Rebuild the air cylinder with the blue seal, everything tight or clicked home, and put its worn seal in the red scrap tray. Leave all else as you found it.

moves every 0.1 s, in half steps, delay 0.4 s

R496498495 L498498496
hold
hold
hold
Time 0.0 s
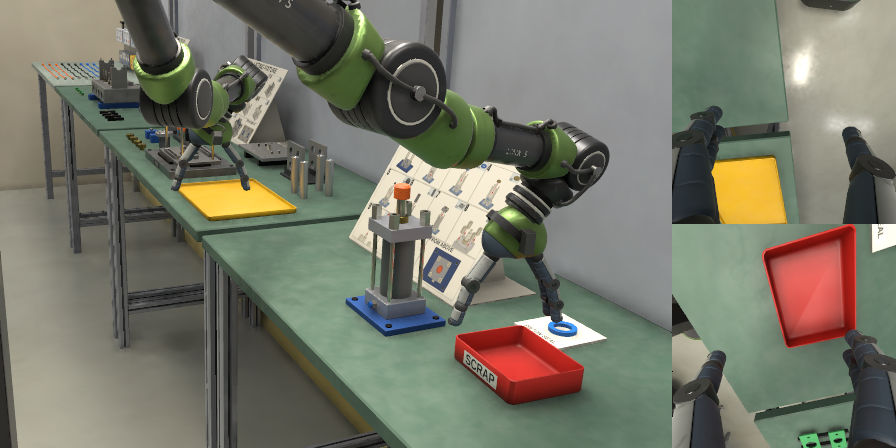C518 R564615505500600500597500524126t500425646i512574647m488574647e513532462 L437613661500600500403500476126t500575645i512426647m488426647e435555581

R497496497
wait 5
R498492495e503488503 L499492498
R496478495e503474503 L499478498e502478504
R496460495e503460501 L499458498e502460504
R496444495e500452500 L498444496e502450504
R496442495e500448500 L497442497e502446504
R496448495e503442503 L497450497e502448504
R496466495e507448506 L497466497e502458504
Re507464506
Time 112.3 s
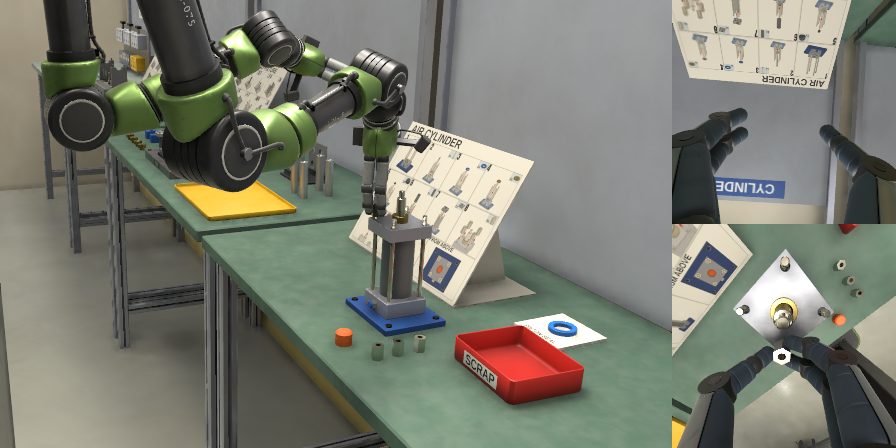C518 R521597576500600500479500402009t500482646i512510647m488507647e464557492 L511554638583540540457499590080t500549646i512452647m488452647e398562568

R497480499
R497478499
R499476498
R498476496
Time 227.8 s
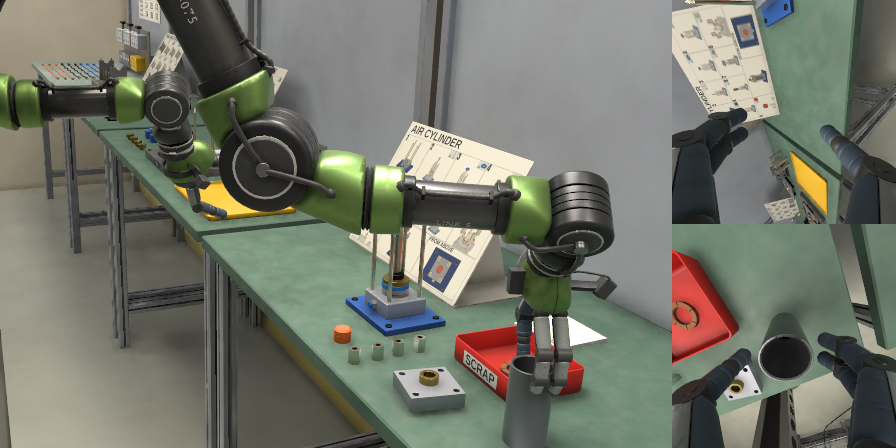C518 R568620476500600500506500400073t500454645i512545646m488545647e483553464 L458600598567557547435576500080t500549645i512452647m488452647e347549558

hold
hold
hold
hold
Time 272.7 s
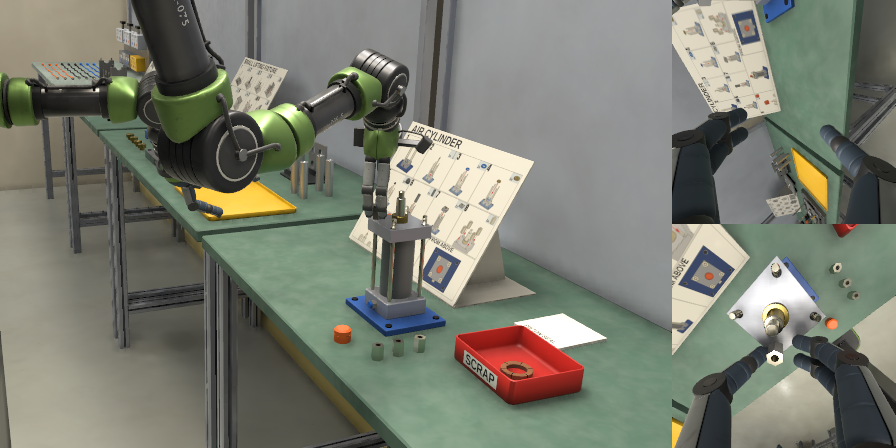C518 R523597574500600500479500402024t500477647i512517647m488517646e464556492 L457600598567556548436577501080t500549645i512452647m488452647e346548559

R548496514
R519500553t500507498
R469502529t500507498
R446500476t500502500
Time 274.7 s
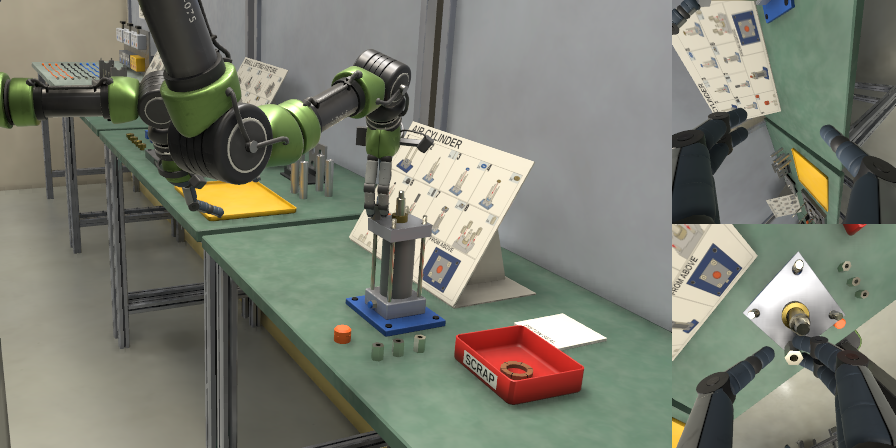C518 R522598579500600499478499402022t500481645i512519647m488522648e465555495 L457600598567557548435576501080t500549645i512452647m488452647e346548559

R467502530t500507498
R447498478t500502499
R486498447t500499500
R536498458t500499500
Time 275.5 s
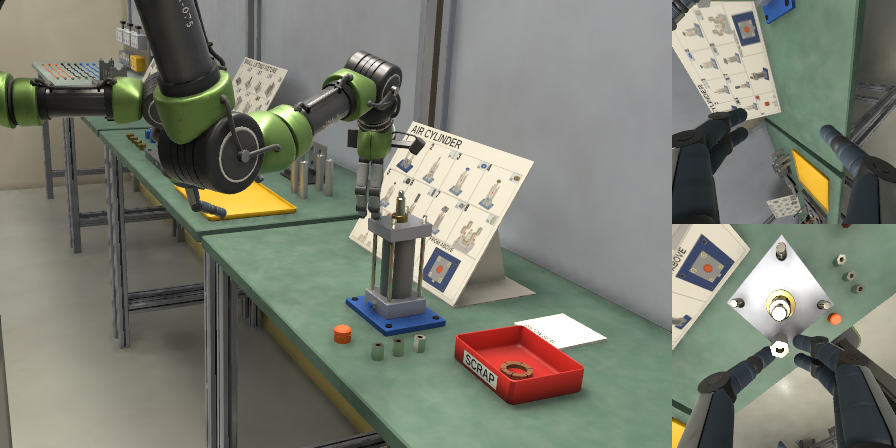C518 R519598575500600500479500402022t500479646i512518647m488518647e462557490 L458600598567557548435576501080t500549645i512452647m488452647e346548559

R487498471t500499500m500492498
Rm500494498
Rt500499500m500498500
Rm500501500
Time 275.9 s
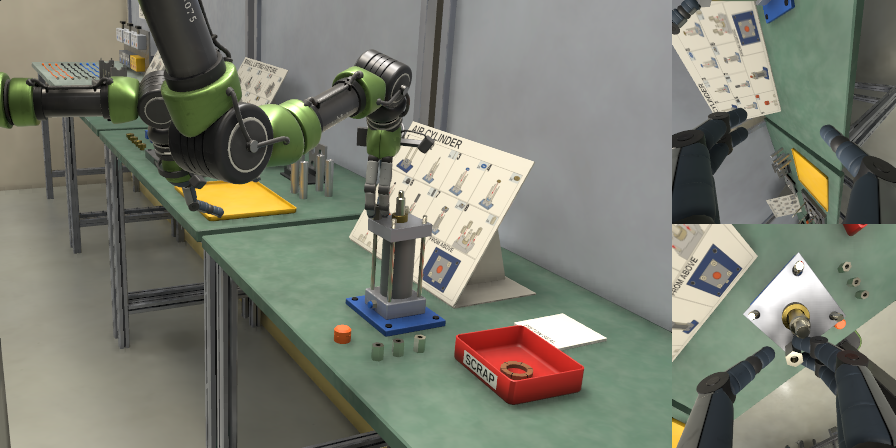C518 R523598579500600499478499402022t500482645i512518647m488524648e466555495 L457600598567556548436576501080t500549645i512452647m488452647e346549559

Rm500501500
R501500497m500501500
hold
R486498493
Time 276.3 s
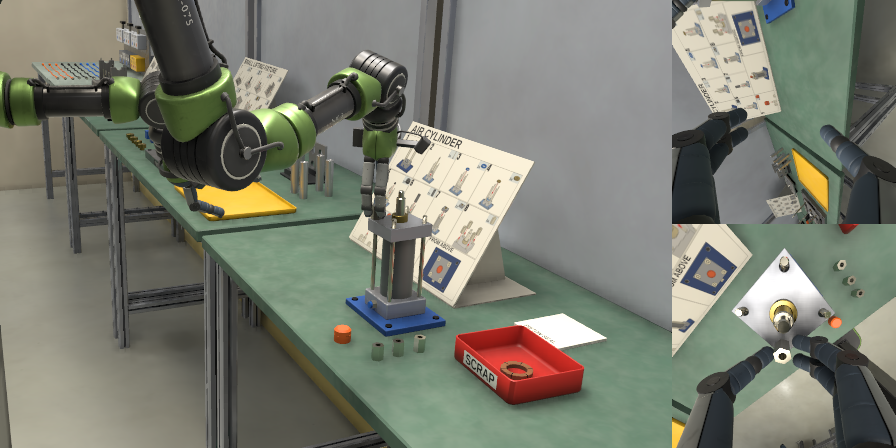C518 R521598576500600500478500402019t500481645i512517647m488516646e464556492 L457600598567556548436576501080t500549645i512452647m488452647e346548559

R461496486
R475496478
R529496472
R558496498
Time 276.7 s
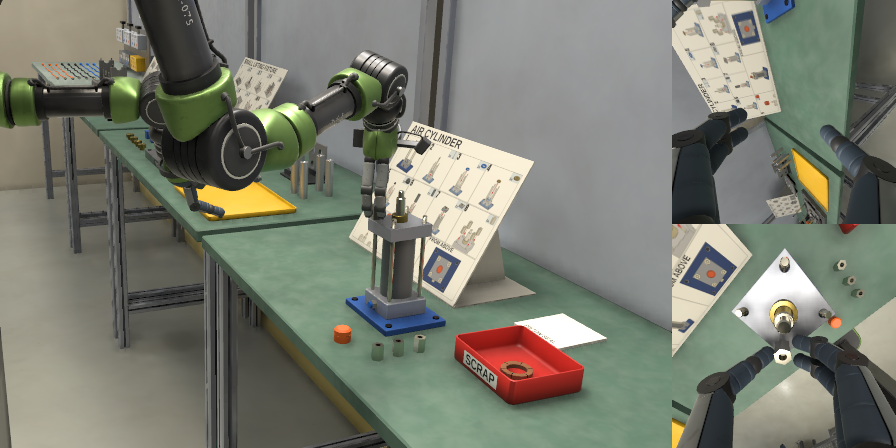C518 R521598576500600500478500402019t500481645i512517647m488517646e464556492 L458600598567557548435576501080t500549645i512452647m488452647e346549559

R543498544t500504499
R500502546t500509498
R451500502t500503499
R460498459502500499500m500495499
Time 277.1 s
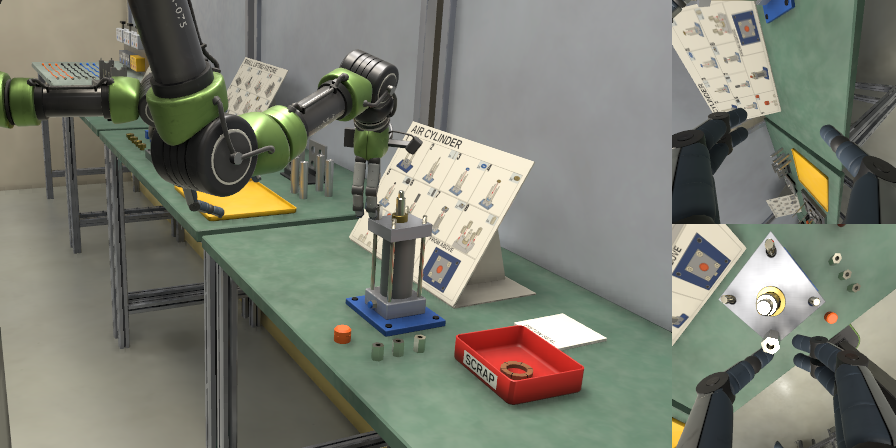C518 R518597573500600500479500402022t500479646i512517647m488517646e462557490 L457600598567556548436577501080t500549645i512452647m488452647e346548559

R513496446t500499500m500496499
R548496485
R537500540
R494502546t500509498
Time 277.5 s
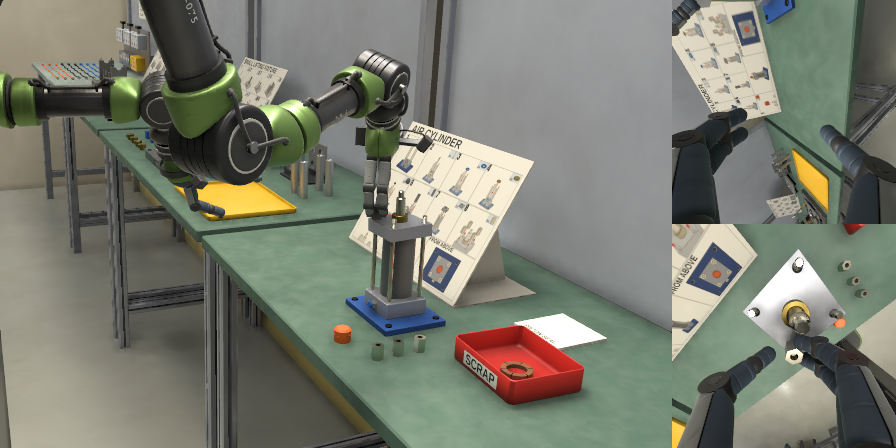C518 R521598578500600499478499402021t500482645i512519647m488521647e464555494 L458600598567557547435576501080t500549645i512452647m488452647e346549559

R449500503t500503499
R462498458t500501500
R515498445
R548496485
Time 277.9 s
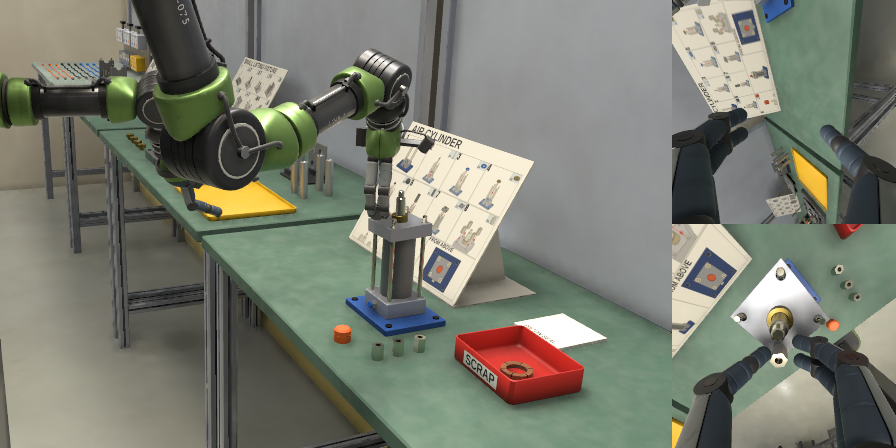C518 R523597575500600500479500402022t500479646i512517647m488518646e465556493 L456600598568556548436577501080t500549645i512452647m488452647e346548559

R536498541
R492502547t500509498
R449500503t500503499
R462498458t500501500
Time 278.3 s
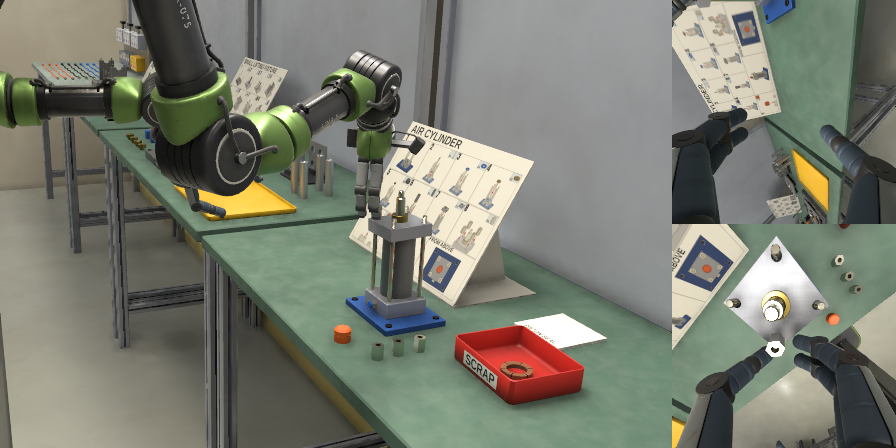C518 R519597574500600501479501402024t500477647i512518647m488518646e462557490 L458600598567557548435576501080t500549645i512452647m488452647e346548559

R513498446t500499500
R547496484
R536498541t500505499
R492502547t500509498
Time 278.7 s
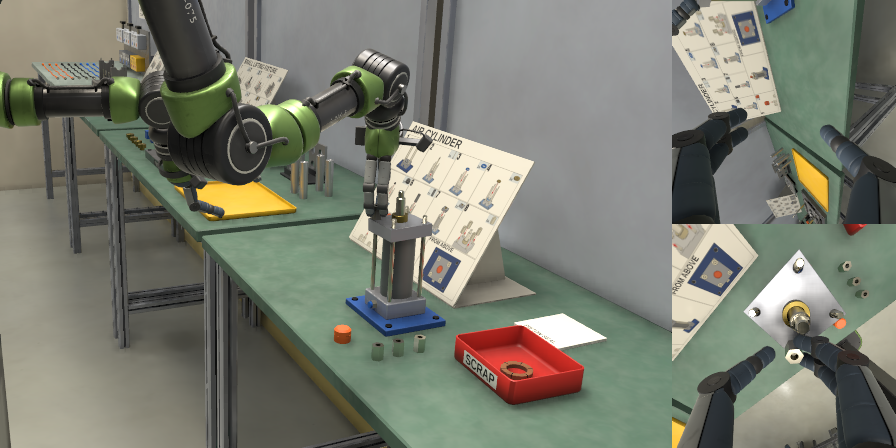C518 R521598578500600500479500402021t500482645i512520647m488521647e464556494 L458600598567557548435576501080t500549645i512452647m488452647e346549559

R447500504t500503499
R462498458
R515498445
R548496485t500499500
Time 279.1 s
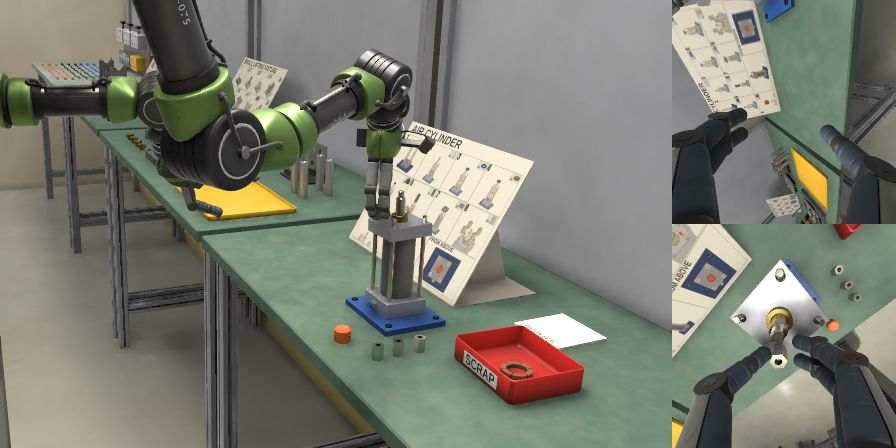C518 R523597575500600500479500402022t500479646i512517647m488518646e465556493 L457600598568556548436577501080t500549645i512452647m488452647e346548559

R536498541
R505502550t500509498
R484500514t500503500
R484498479t500501500
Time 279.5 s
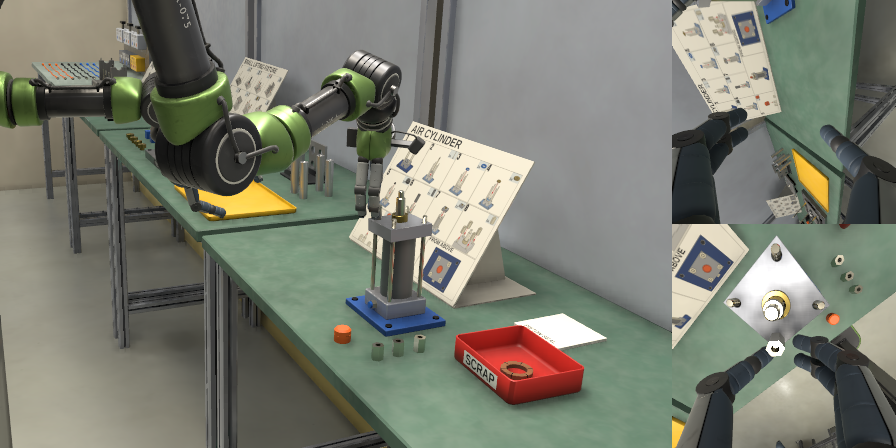C518 R519597574500600501479500402024t500477646i512518647m488518646e462557490 L458600598567557548435576501080t500549645i512452647m488452647e346548559

R486494473m500492498
R491486484
R496476495m500499500
R499470498
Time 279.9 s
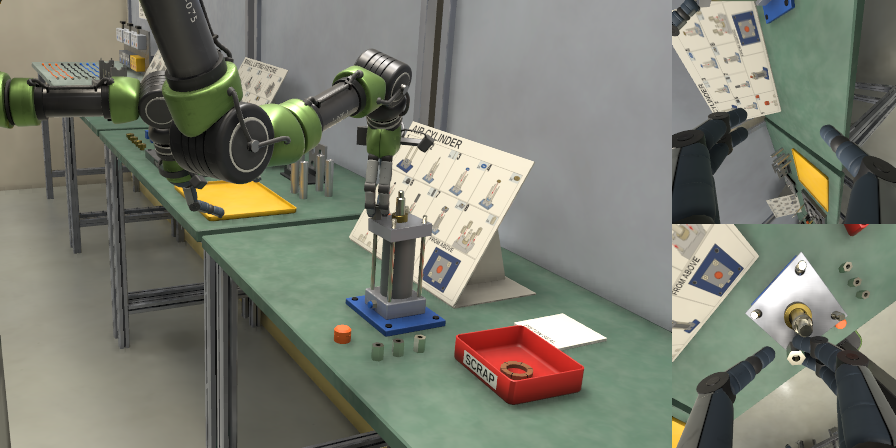C518 R523598579500600500479500402022t500482645i512518647m488524648e466555495 L458600598567557548435576501080t500549645i512452647m488452647e346549559

R501468497
R501474497
hold
hold
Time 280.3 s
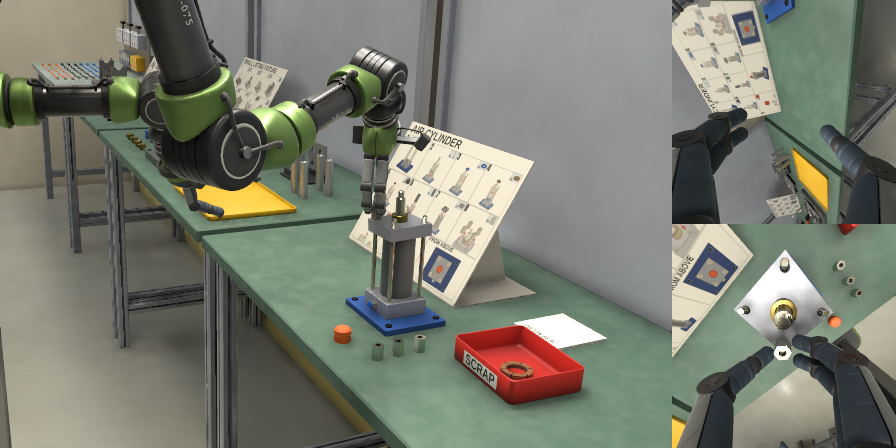C518 R521596576500600500479500402019t500481646i512517647m488517646e464556492 L457600598567556548436576501080t500549645i512452647m488452647e346548559

hold
hold
hold
R499498498
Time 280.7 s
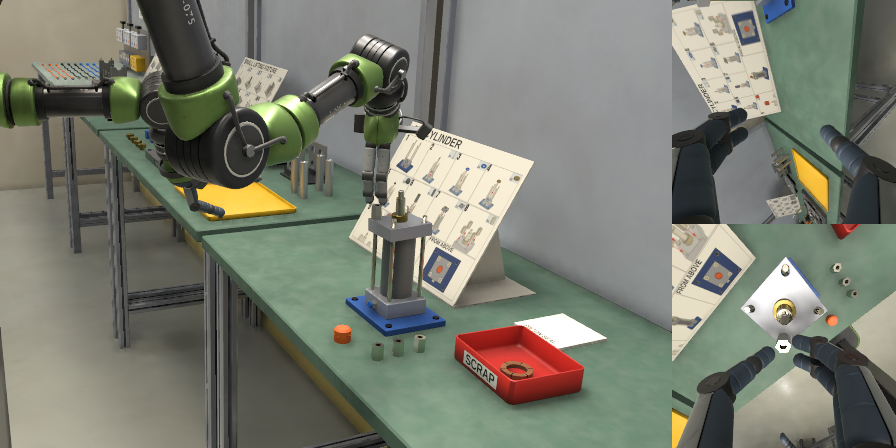C518 R522591576500600500479500402019t500481645i512517647m488517646e465556493 L458600598567557548435576501080t500549645i512452647m488452647e346549559

hold
hold
hold
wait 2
R497498499
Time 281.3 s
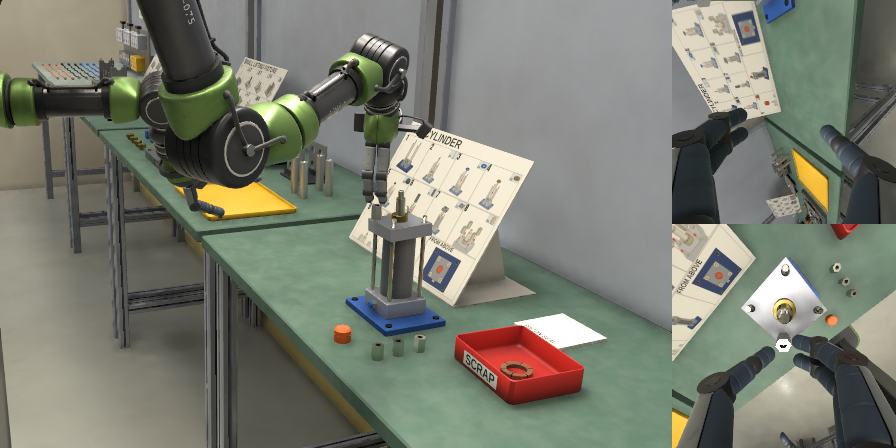C518 R521591576500600500479500402019t500481645i512517647m488517646e465556493 L458600598567557548435576501080t500549645i512452647m488452647e346549559

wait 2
R498470496t500494500i500506500m500506500
R500442491500496500500
R514432468500486500500
R526444440500472500500
R537466414500462500500
R537484401501458502500m500501500
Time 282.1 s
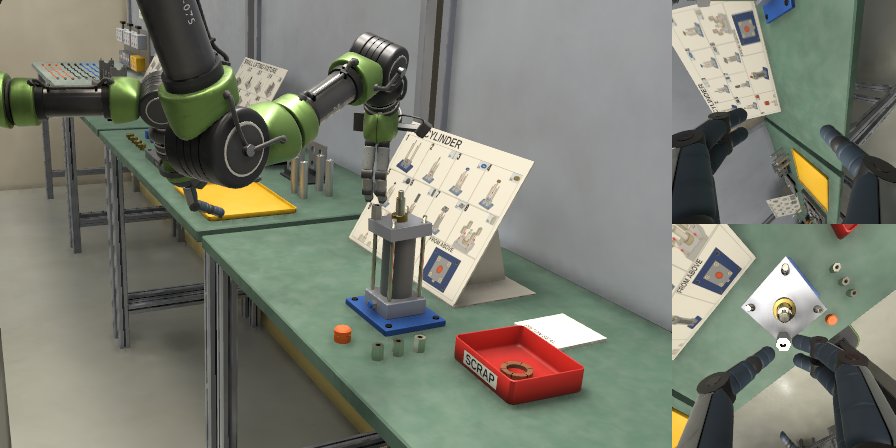C518 R521590576500600500479500402021t500480645i512518647m488518646e465556493 L457600598567557548435576501080t500549645i512452647m488452647e346548559

R524506391501460502500
R508522388498462501500
R484540389498470501500
R470554395498476501500
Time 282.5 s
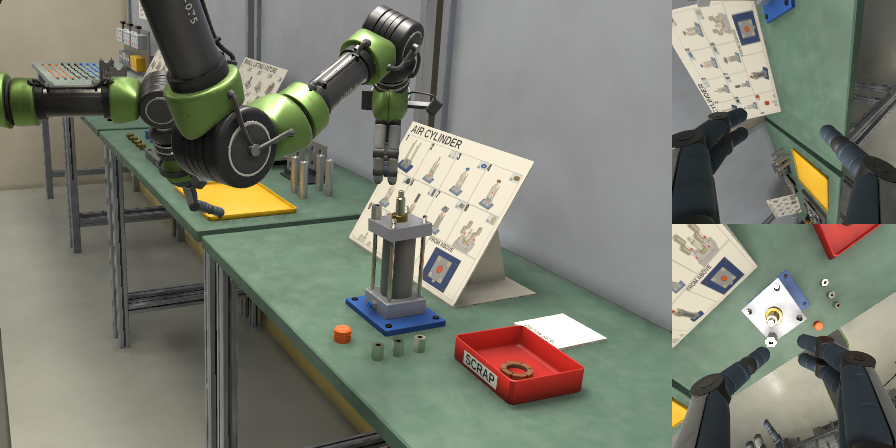C518 R525580568501600500492500400030t500476645i512523647m488523646e467555492 L457600598567557548436576501080t500549645i512452647m488452647e346548559

R463570405500480500500
R465584415500484500500
R473598433500488500500
R481610452498492501500
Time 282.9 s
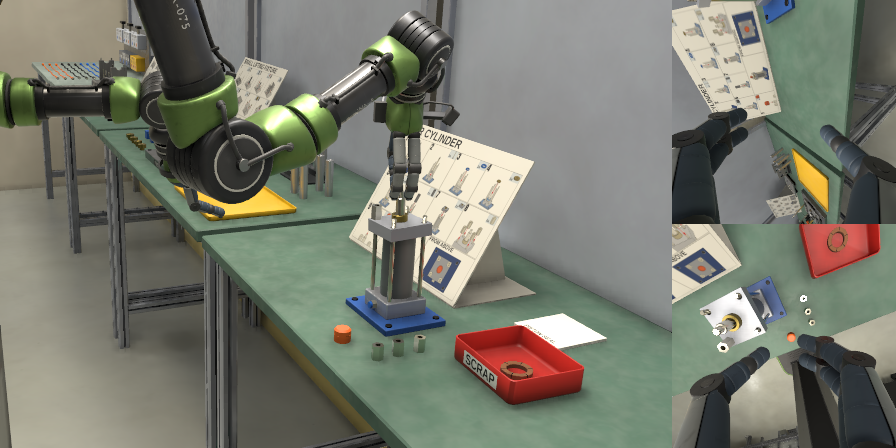C518 R527583549500600500515500401031t500475645i512523647m488524647e465558483 L458600598567557548435576501080t500549645i512452647m488452647e346548559

R490618472
R495624485
R500622491
R499618494
